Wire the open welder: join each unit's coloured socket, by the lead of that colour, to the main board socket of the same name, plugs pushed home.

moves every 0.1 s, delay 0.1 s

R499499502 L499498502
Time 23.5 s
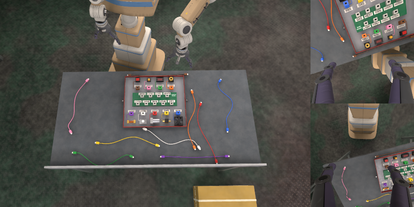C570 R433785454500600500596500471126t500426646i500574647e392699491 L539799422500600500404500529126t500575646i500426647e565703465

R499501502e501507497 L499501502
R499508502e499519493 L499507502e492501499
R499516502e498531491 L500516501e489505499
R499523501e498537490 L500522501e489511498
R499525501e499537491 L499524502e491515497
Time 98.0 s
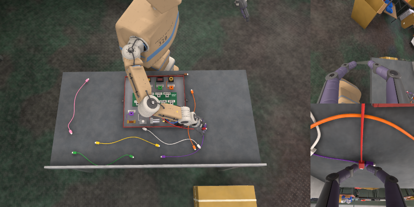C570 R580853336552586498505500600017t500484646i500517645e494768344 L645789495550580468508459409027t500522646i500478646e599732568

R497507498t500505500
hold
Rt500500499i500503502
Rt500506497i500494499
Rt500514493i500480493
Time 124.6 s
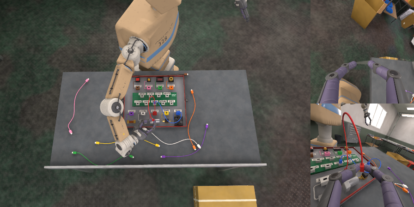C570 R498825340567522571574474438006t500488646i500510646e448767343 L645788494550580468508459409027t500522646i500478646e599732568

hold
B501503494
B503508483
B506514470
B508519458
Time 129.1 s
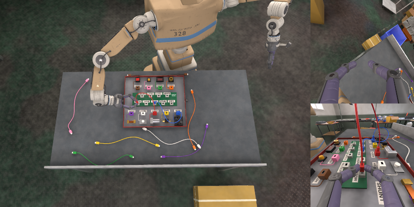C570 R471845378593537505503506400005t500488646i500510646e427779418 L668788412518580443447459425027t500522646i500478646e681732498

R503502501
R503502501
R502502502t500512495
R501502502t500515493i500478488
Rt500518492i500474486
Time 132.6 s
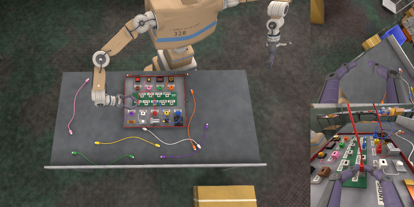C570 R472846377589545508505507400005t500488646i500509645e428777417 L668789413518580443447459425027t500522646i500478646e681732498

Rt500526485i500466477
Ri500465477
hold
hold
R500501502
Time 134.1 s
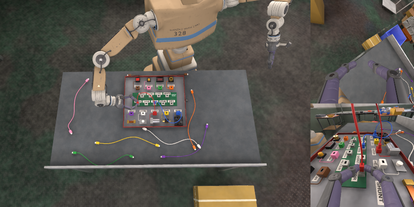C570 R472847377589545508505507400005t500488646i500510645e428778417 L668789413518580443447459425027t500522646i500478646e681732498

Rt500520490i500473485
Rt500523488i500469481
Rt500525486i500466478
Rt500526485i500465477
hold
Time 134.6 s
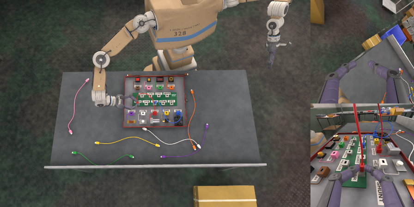C570 R472847377589546508505507400004t500489645i500509645e428778417 L668789413518580443447459425027t500522646i500478646e681732498

R500502502
R500505502
R500507502
R500509502
R500509502
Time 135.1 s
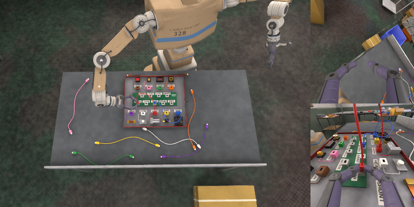C570 R472848377589545508505507400004t500489645i500509645e429779417 L668789413518580443447459425027t500522646i500478646e681732498

hold
hold
R500507501
hold
hold
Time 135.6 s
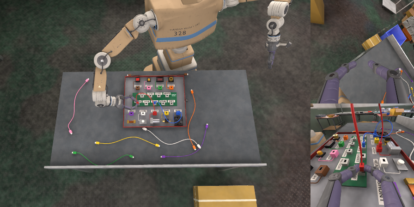C570 R472848377589545508505507400004t500488645i500509645e429779416 L668789413518580443447459426027t500522646i500478646e681733498

R501503501t500515493i500479490
R501499501t500501499i500498499
R501498502501500501500t500498500i500502500
R501498502t500497500i500504500
R501497503t500493500i500509501
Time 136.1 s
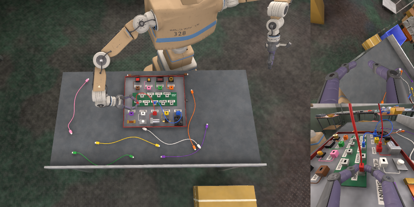C570 R472848377589546508505508400009t500485646i500511645e428778417 L668789412518580443447459425027t500522646i500478646e681733498

R500495503t500491500i500511501
R494487502500500501500t500494500i500508501
R487476501499500503500
R480465500499500508500
R477459500499500513500
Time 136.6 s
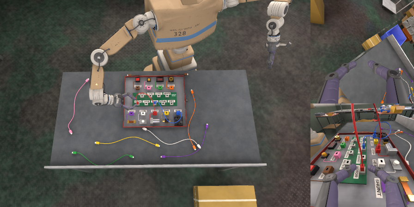C570 R466839377586551507504507400026t500478646i500521646e425771419 L668788412518580443447459425027t500522646i500478646e681732498

R481458500499500515500e491470507
R486460501499499515500e494474507
R491464501499498514500i500501501e497476505
R497470500497496511500e499478503
R500473498495495510500e501479502
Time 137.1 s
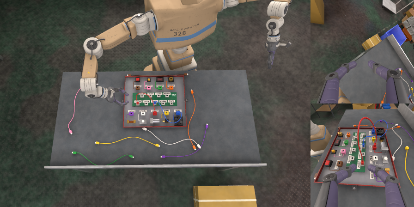C570 R459821376570571506504504400027t500478646i500522647e421757424 L668789412518580443447459425027t500522646i500478646e681732498

R503479496493492509500e504479498
R506486495491489507500
R508492494489487505500
R509496493489486503500
R509497493489485503500
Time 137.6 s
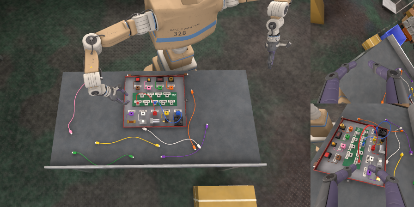C570 R461815373560580506525489404028t500478646i500522647e422750423 L668789412518580443447459425027t500522646i500478646e681732498

R509498494489485503500
R509498494489485503500
R508498495490485502500
R507498496491487502500
R506498497493490502500
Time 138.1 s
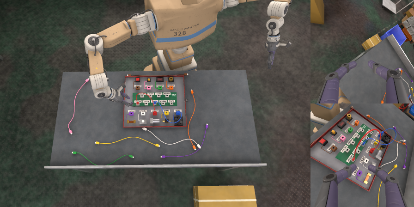C570 R465815369555584507550474417028t500478646i500522647e425747419 L668789412518580443447459425027t500522646i500478646e681732498

R504498498495494501500
hold
R500498501499499500500
hold
hold
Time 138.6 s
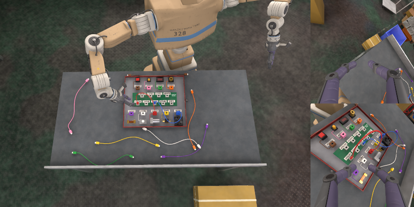C570 R466815368553584506555471422028t500478646i500522647e426747419 L668789412518580443447459425027t500522646i500478646e681732498

hold
B502495506
B507484520
B512471538
B517462550
B518460552
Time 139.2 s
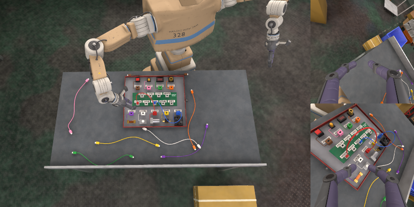C570 R470814356552585510561471427028t500478646i500522647e426747399 L668789416522580445453459422027t500522646i500478646e671732503

B514467543
B509479528
hold
hold
hold
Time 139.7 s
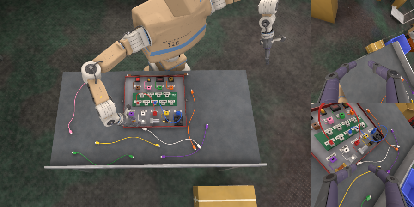C570 R475815339551584516569471434028t500478646i500522647e426747382 L665788420528580448462459417027t500522646i500478646e662733508

hold
hold
hold
hold
hold
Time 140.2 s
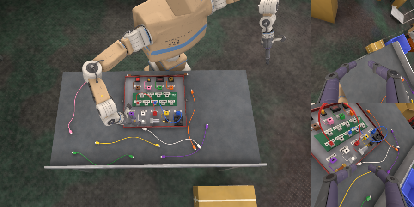C570 R475815339551584516569471433028t500478646i500522647e426747382 L665789420528580448462459417027t500522646i500478646e662732507

R503500500497496500500
R505502498494492501500 L500499501
R508503496492488501500
R509503495491486501500
R510504494490484501500
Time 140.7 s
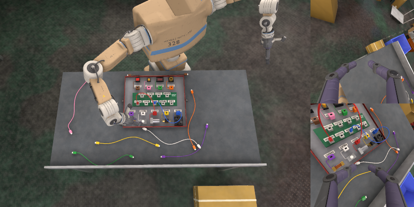C570 R478816338548586515577466446028t500478646i500522647e429746380 L665789420528580448462459417027t500522646i500478646e662732507

R510504495489484501500
R509505495489485501500e508504493
R509505494489484500500e508504493
R509506494490484500500e509502493
R510506493490484501500e511502492
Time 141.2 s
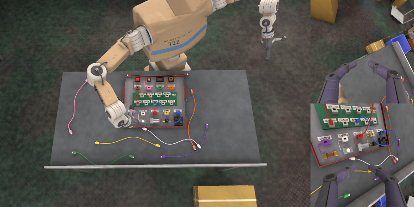C570 R483820334543589512589460478028t500478646i500522647e433746377 L665789420528580448462459417027t500522646i500478646e663732507

R510506493490485501500e509503493
R509507493489485501500e508504494
R509508493489484500500e508505494
R509508493490484500500e510505493
R509508492490485501500
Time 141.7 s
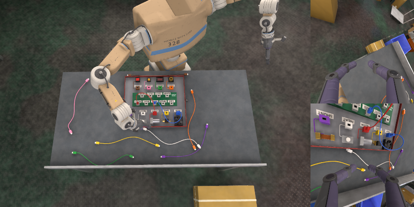C570 R488825329539592507591460513028t500478646i500522647e438748373 L665789420528580448462459417027t500522646i500478646e662732507

R509508491489485501500
R508508491489485501500
R508508492490484501500
R508508491490484501500
R509509491490485501500
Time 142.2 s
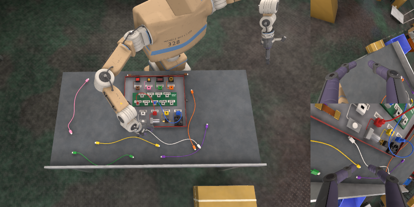C570 R492830324536593501583467546028t500478646i500522647e442749371 L665789420528580448462459417027t500522646i500478646e663732507

R509509491489485500500
R509509491489485500500
R508509491490484501500
R508509490489484501500
R509509490489485501500e508509495
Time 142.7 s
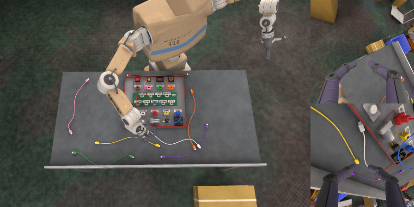C570 R497836318536593494565479573028t500478646i500522647e446751368 L665789420528580448462459417027t500522646i500478646e662732507

R509509490489485501500e507512495
R508509490490485501500
R508509491490485501500
R507507492491487501500
R505505495493491500500
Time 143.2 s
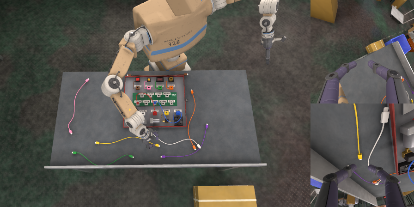C570 R502841312537592487542496591028t500478646i500522647e450755367 L666789420528580448462459417027t500522646i500478646e662732507

R503502497496495500500
hold
hold
hold
R499510502500496501500
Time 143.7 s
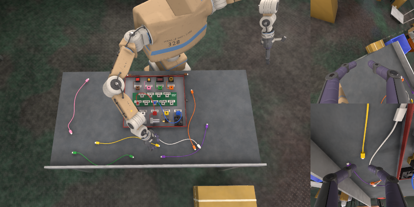C570 R503843310537592486536500593028t500478646i500522647e451756366 L666789420528580448462459417027t500522646i500478646e662732507

R499521502501492502500
R499525502501494502500
R500521501t500504501i500494500
R500515502
R499508502t500504500
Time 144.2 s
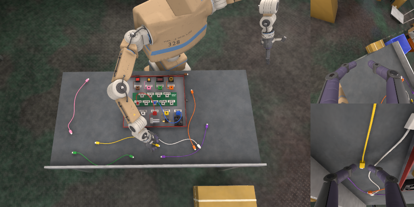C570 R503854311536593489529500596021t500480646i500518647e456762365 L666789420528580448462459417027t500522646i500478646e662732507

R499503501t500506500i500494500
Rt500506500i500494500
hold
Rt500506500i500493499
Rt500506497i500491496
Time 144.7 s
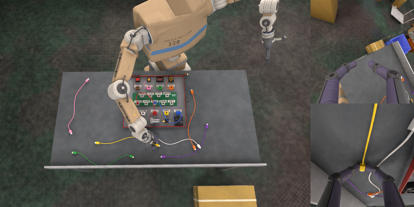C570 R503855311537592489529500596011t500487647i500515648e456763365 L666789420528580448462459417027t500522646i500478646e662732507

Rt500515492i500476488
Rt500524486i500463477
hold
R500497502t500517492i500472486
R500486501498498501500t500511496i500481492
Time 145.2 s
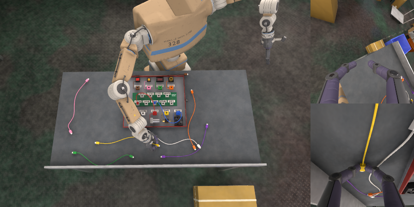C570 R503855311536593489529500596007t500489645i500513646e456763365 L666789420528580448462459417027t500522646i500478646e662732507

R501474501497496503500t500511495
R502470501495493507500
R504474501492490510500e507484499
R504479500491488511500t500514493i500477489e510490499
R504482499491488512500t500512495i500481491e512491498
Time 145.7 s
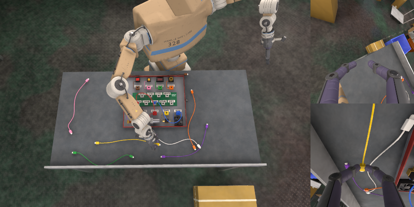C570 R504843310526595483514514598008t500488646i500513647e456754365 L666789420528580448462459417027t500522646i500478646e662732507

R505483500492488512500
R505484501492488512500
R505483500491488512500
R506484499491488512500
R507484499492488511500
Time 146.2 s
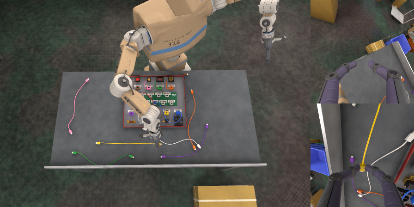C570 R506836309512595473490528595008t500488646i500513647e461749365 L666789420528580448462459417027t500522646i500478646e662732507

R507484499492488512500
R507484500492488512500e516495499
R508483499492488512500e515498499
R509484499492488512500e518498499
R510484499491488512500e520495500
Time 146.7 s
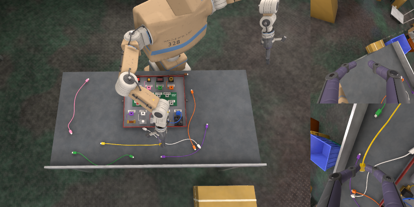C570 R510827308499592460462537585008t500488646i500513647e468744364 L666789420528580448462459417027t500522646i500478646e662732507

R512484499491488512500
R512484499492488512500
R513485499492488512500
R514486498492488512500
R515487499492489511500
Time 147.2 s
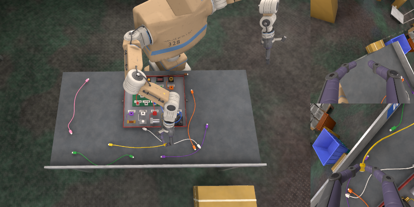C570 R518819306490582444434537565008t500488646i500513647e480740366 L666789420528580448462459417027t500522646i500478646e662732507

R516488499492489511500
R513490499493490510500
R509492500495492508500
R504495500497496504500
hold
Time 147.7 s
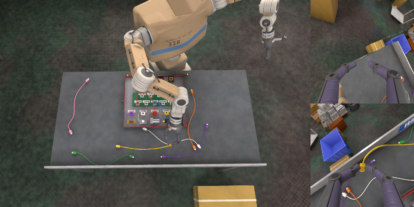C570 R524814305487574434420532551008t500488646i500513647e488738367 L666789420528580448462459417027t500522646i500478646e662732507

R499499501
hold
hold
hold
R498499501
R497499500
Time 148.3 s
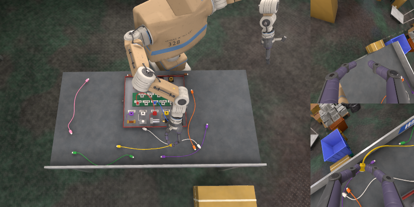C570 R524814305487574433420532550008t500488646i500513647e488738368 L666789420528580448462459417027t500522646i500478646e662732507

hold
hold
R499499501
hold
B497501500
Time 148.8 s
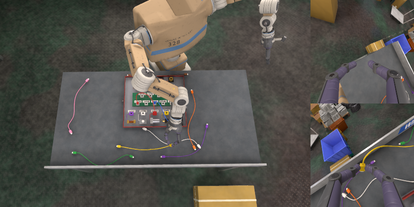C570 R524814305487574433420532550008t500488646i500513647e488738368 L666789420528580448462459417027t500522646i500478646e662732507

B487503500
B473506500
B459508500
B449510501
B443512501
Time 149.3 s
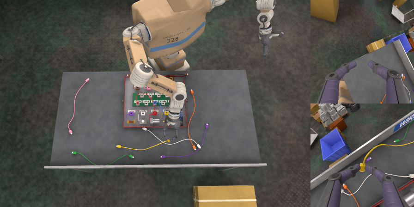C570 R520814318488574433420532550008t500488646i500513647e482737383 L661789433528580448462459417027t500522646i500478646e657732524

B441513500
B442513500
B449511501
B457509501
B469506500
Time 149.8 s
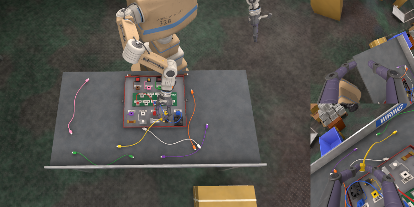C570 R511814347488573433419532550008t500488646i500513647e475738411 L652788463528580447462459417027t500522646i500478646e648732550

B482504500
hold
hold
hold
hold
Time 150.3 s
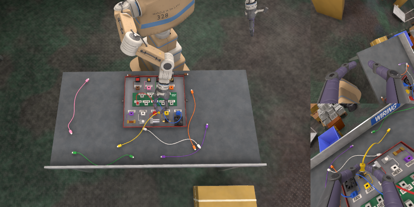C570 R509815352488574434419531550008t500488646i500513647e473738415 L651789468528581448462459417027t500522646i500478646e647732555

hold
hold
hold
hold
R503501501498497503500
